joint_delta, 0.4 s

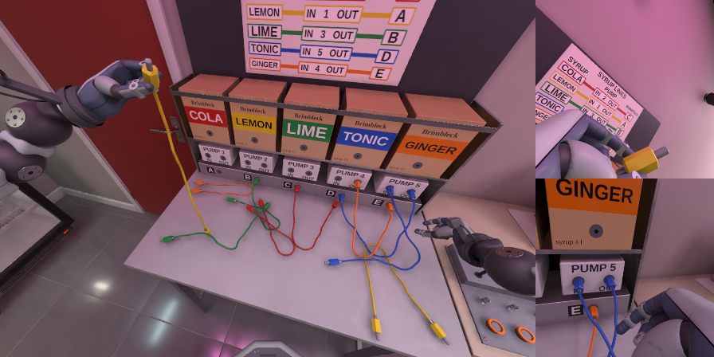R joints 139 112 65 137 75 29 -3, 409 -413 192, 52 37 -77, 57 -82 -1, 17, tips 13 19 105, 13 59 105, 6 36 62, -8 34 56. L joints 152 64 30 103 -43 -34 29, 444 174 547, -34 -94 10, -91 29 -31, 5, tips 11 -26 104, 13 -51 105, 5 -38 53, -8 -36 47. Torso joints 814. Base. Head 0 45. Camera 134 0 650, 71 0 -71, 0 -100 0

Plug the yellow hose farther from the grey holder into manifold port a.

R500500500500500500500499t500500500i500500500m500500499r500500500 L545511480414564343604495t506472487i505525488r500500500 B500500500
